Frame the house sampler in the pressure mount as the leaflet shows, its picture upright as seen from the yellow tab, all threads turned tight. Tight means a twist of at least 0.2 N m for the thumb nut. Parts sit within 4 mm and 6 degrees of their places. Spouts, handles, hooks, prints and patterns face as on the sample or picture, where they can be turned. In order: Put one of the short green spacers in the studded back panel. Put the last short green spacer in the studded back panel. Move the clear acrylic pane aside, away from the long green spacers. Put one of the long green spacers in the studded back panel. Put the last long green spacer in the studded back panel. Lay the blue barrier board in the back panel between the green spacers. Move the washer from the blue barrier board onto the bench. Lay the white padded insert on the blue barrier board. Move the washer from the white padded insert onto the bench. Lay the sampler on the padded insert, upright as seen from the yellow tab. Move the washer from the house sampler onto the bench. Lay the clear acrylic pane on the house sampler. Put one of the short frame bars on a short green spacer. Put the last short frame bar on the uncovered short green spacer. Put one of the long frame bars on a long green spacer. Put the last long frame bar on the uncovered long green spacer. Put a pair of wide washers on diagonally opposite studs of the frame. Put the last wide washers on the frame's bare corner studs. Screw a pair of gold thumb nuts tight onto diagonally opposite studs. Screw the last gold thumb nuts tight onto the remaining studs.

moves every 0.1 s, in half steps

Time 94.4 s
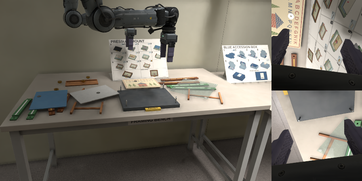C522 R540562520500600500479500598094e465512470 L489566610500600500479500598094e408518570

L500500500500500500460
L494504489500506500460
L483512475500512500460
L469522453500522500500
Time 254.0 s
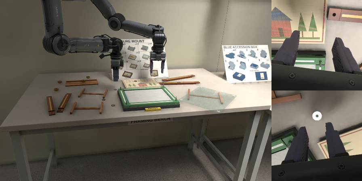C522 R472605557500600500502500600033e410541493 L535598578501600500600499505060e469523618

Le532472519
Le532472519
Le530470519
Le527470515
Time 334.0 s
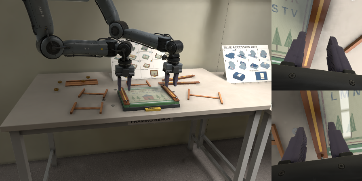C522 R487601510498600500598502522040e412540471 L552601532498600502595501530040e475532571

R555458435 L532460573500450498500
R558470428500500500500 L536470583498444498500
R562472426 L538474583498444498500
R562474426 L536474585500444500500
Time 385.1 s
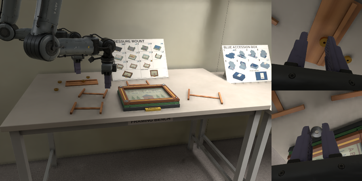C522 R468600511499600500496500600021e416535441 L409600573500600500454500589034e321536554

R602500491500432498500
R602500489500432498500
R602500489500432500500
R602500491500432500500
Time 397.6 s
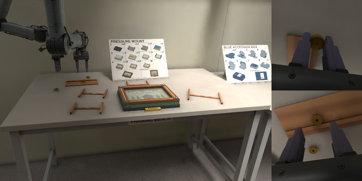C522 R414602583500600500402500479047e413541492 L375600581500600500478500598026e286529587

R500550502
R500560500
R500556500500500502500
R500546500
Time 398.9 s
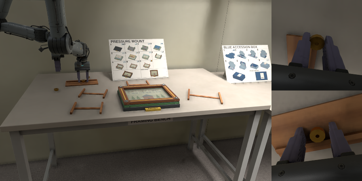C522 R414619583499600500402499479036e414541495 L375600581500600500478500598026e286529587

R500500500500500500464
hold
hold
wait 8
R500484500 L508500499500486500500
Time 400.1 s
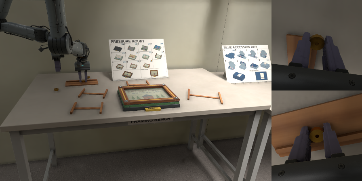C522 R414619583499600500402499479026e414541495 L375600581500600500478500598026e286529587

R500464500 L518500497500470500500
R506440499500496500500 L530500495500454500500
R513424496500490500500 L536500495500440500500
R540434487500470500500 L538500495500434500500
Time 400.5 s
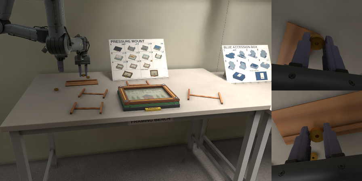C522 R416606582499600500403499475026e413541492 L381600580500600500447500585026e292532588

R571456479500452500500 L539500493500432500500
R589478474500442500500 L539500493500432500500
R593492473500436498500 L540498495500432500500
R592500471500436498500 L540498495500432500500
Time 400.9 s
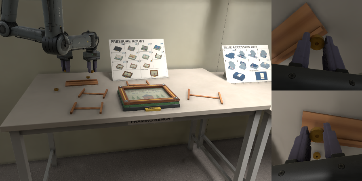C522 R434600577500600500422500437026e410541491 L390600579500600500411500546026e302536590

R594500470500436500500 L540500495500432500500
R592500471500436500500 L540500495500432500500
R593500473500436498500 L537500493500432500500
R595500472500436498500 L537500493500432500500
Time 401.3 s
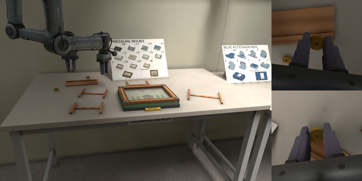C522 R452600571499600500456500410026e411541496 L397600578500600500400500501026e313539591

R594498470500436500500 L540500495500432500500
R592498471500434500500 L540500495500432500500
R593500473500434498500 L540498495502432500500
R595500472500436498500 L539498493502434500500
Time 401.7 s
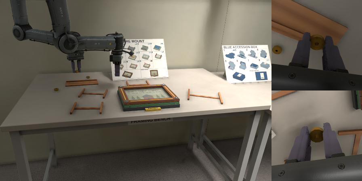C522 R475600564500600500512500401026e420541503 L407600576500600500417500444026e325541591

R594498470500438500500 L540500495500434500500
R590498471500438500500e569486512 L537500493500434500500
R585500474500442500500e573482499 L535500493500436500500
R565500480500454500500e564482494 L528500497500450500500
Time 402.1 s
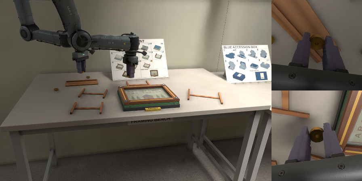C522 R496600558500600500556500417026e435537505 L416600575500600500455500411026e336541588

R544498486500468498500e548486493 L520500496500466500500
R519500494e524494496 L508500499500484500500e506502497
R506500499500496500500e506498501 L502500500500496500500
hold
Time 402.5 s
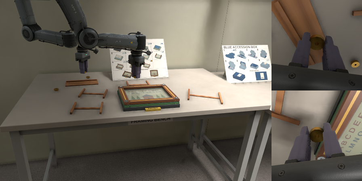C522 R502600557500600500568500426026e442535504 L418600575500600500470500405026e339541587

hold
L500498500 B500499499
B504493495
B511483486
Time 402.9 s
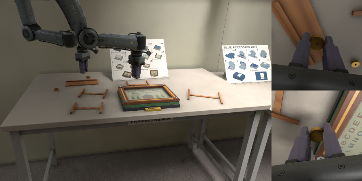C522 R502600556500600500567500426026e443535504 L419600574500600500469500405026e340541587

B519472476
B525462468
B528455462
B530451459
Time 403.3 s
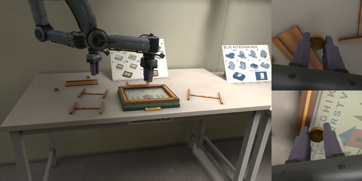C522 R523600537500600500560500420026e458535491 L441600564500600500460500408026e363541584

B531450458
B530452461
B526458465
B521467472
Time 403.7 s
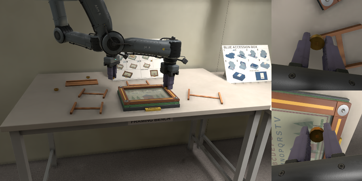C522 R547600510500600500550500413026e476535473 L469600546500600500449500414026e394541576

B514477480
B507489490
hold
hold
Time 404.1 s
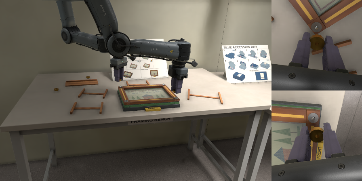C522 R553600501500600500546500411026e481535466 L477600540500600500446500416026e403541573

hold
hold
hold
hold
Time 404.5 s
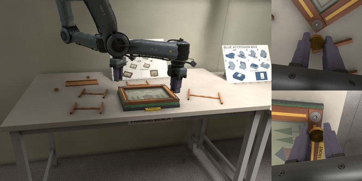C522 R552600501500600500546500411026e481535467 L476600541500600500446500416026e402541573

hold
hold
R511514506 L511514494
R520528511 L519528490
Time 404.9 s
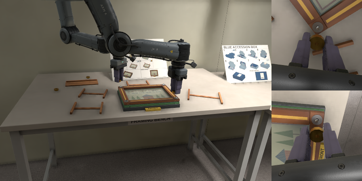C522 R554602503500600500546500411026e483535465 L478602540500600500446500416026e403541571

R520526507 L518528489
R511522506 L511522494
R503518506 L502518500
R502514500 L500516500
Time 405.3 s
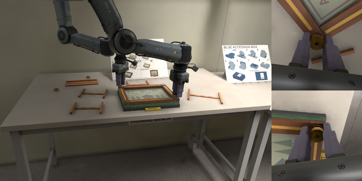C522 R556607503500600500546500411026e487533462 L480607539500600500446500416026e402540562

R500508498
L500504500
hold
hold
R502502498500548500500 L500504500500548500500
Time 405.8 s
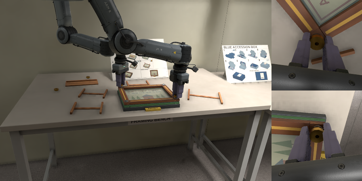C522 R556607503500600500542500409025e488533461 L480607539500600500442500419026e402540561

R501502496500594500500 L500504500500594500500
R501502496500610500500 L498504500500610500500
R499502496500612500500 L498502502500612500500
R497502496500612500500 L498502502500612500500
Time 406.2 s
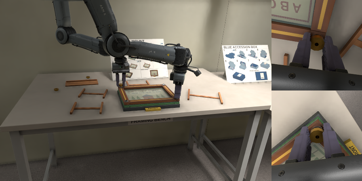C522 R556607503500600500461500408025e481536465 L480607539500600500401500488024e398541566

R497502496500612500500 L500502502500612500500
R496502499500612500500 L500502502500612500500
R496502499500612500500 L500502502500612500500
R496502501500612500500 L500502502500612500500
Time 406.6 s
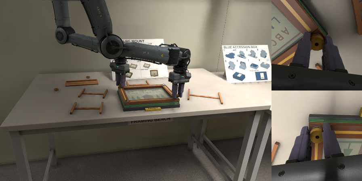C522 R555607502500600500405499469024e474538468 L480607539500600500426500567024e396541569

R496502501500612500500 L500502502500612500500
R496502503500612500500 L500502502500610500500
R496502503500612500500 L502502502500610500500
R499502504500612500500 L502502502500612500500
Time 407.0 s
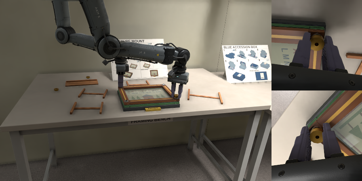C522 R554608502499600500414500551024e471538471 L480608539500600500501500600024e396541571

R499502504500612500500e496498525 L502502502500612500500
R501502504500612500500 L502502502500612500500
R501502506500612500500 L502502502500612500500
R503502506500612498500 L502502500500612500500
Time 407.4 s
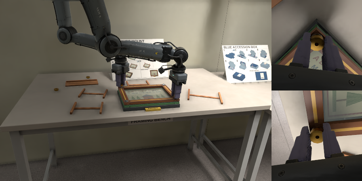C522 R554608503499600500481500598024e471538476 L480608539500600500576500565024e398541572

R503502504500612498500 L502502500500612500500
R505502503500612498500 L502502500500612500500
R507502503500612498500 L502502500500612500500e537496512
R506502501500612498500 L502502500500612500500
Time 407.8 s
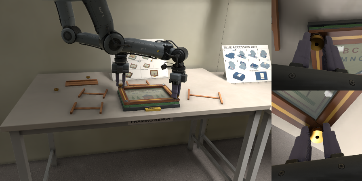C522 R554608504500600500562500579024e474536483 L480608539500600500599500486024e404541574

R506502501502612498500e519476558 L502502500500612500500
R508500499502612498500 L502502500500612500500
R508500499500612498500 L500502500500612500500e521494516
R506500497500612500500e514476542 L500502500500612500500e503498508
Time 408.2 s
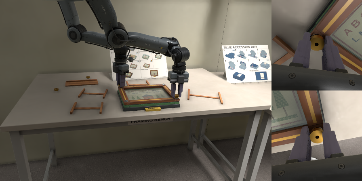C522 R555608504500600500600500505024e478530495 L480608539500600500554500416024e412539577

R505500495500610498500e509486525 L500502500500610500500e498500502
R505500495500612498500e504494511 L500502500500610500500e498500502
R503500493500612500500e503496508 L500502500500612500500e501500504
R503500493500612500500e503496504 L500502500500612500500e501500504
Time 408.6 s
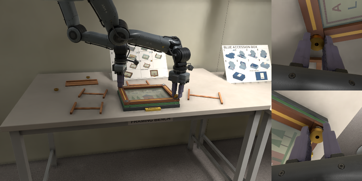C522 R556608504500600500570500429024e480527499 L480608539500600500472500404024e411539577

R501500494500612500500e501496504 L498502500500610500500e501500506
R501500494498612500500e501498504 L498502500500610500500e510496512
R499500494498604500500e500500500 L498500500500602500500
R497500496500564500500 L498500500500564500500
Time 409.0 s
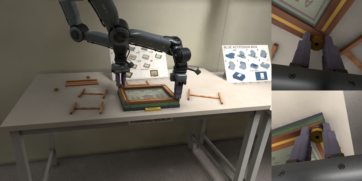C522 R556608503500600500500500400024e481527499 L480608539500600500413500451024e414538580

L498500502500522500500
R498500498498504500500
hold
hold
R498500498500498500514 L498502502500498500514
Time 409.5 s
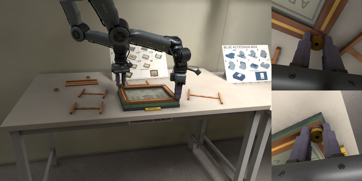C522 R556608503500600500495500400024e481527500 L480608539500600500411500455024e416538581

hold
hold
hold
R500500500500492500500 L502498500500492500500
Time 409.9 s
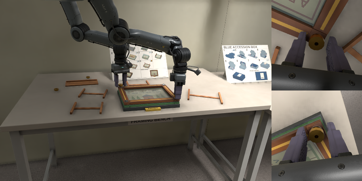C522 R556608503500600500497500400038e480527500 L480608539500600500411500453038e416538581

R500500500500454500500 L502498498500452500500
R498500500500412500500e487524462 L500500498500410500500e456512469
R496502501500392500500 L498500498500394500500
R496502499500390500500 L500500500500390500500
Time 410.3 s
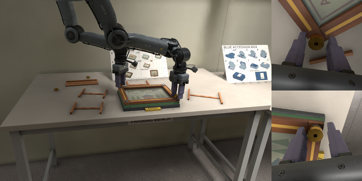C522 R556608503500600500559500420038e478531493 L480608539499600500459500409038e409540576

R500498502500390500500 L502500502502390498500
R500500502500390500500 L500500502502392500500
R498502500500392500500 L498500500500392500500
R498500498502392500500 L502498498500390498500
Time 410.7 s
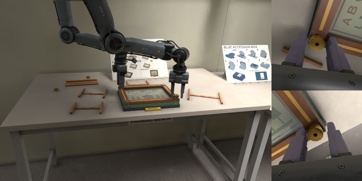C522 R556608503500600499600500492038e475535483 L480608539500600500542500409038e402541573

R498498500502390500500 L502498500502390500500
R498500500500390500500 L500500500500392500500
R500500500500392500500 L500500500500392498500
R500500500502392500500 L500500500502390500500
